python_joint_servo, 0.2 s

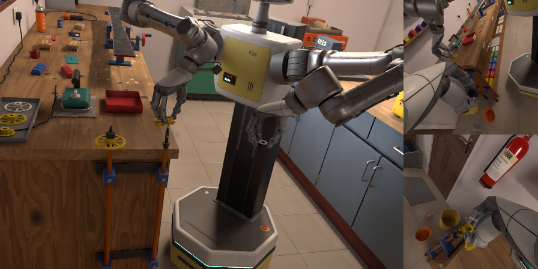R joints 102 31 -77 92 -111 90 -87, 595 67 1004, -1 0 -100, 98 -18 -1, 18, tips 16 33 134, 25 67 135, 6 67 135, -11 63 131. L joints 107 96 -118 103 -34 61 98, 499 347 1012, 0 0 -100, -10 99 0, 18, tips 16 -34 134, 25 -67 135, 7 -69 136, -11 -63 131. Torso joints 634. Base. Camera 1332 740 1450, -72 -53 -44, -64 76 14
right.servo_j([1.788, 0.533, -1.336, 1.611, -1.942, 1.578, -1.510])
right.gripper.move(0.018)
right.move_thumb(0.016, 0.033, 0.134)
right.move_index(0.025, 0.067, 0.135)
right.move_middle(0.006, 0.067, 0.135)
right.move_ring(-0.011, 0.063, 0.131)
left.servo_j([1.861, 1.672, -2.054, 1.791, -0.594, 1.059, 1.719])
left.gripper.move(0.018)
left.move_thumb(0.016, -0.034, 0.134)
left.move_index(0.025, -0.067, 0.135)
left.move_middle(0.007, -0.069, 0.136)
left.move_ring(-0.011, -0.063, 0.131)
torso.move(0.634)
base.move(0.000, 0.000, 0.000)

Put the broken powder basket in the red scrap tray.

right.servo_j([1.809, 0.590, -1.321, 1.664, -1.905, 1.622, -1.480])
right.gripper.move(0.003)
right.move_thumb(0.016, 0.043, 0.132)
right.move_index(0.024, 0.060, 0.134)
right.move_middle(0.006, 0.064, 0.133)
left.servo_j([1.862, 1.672, -2.053, 1.792, -0.595, 1.058, 1.720])
left.gripper.move(0.003)
left.move_thumb(0.011, -0.050, 0.128)
left.move_index(0.024, -0.058, 0.132)
left.move_middle(0.007, -0.062, 0.133)
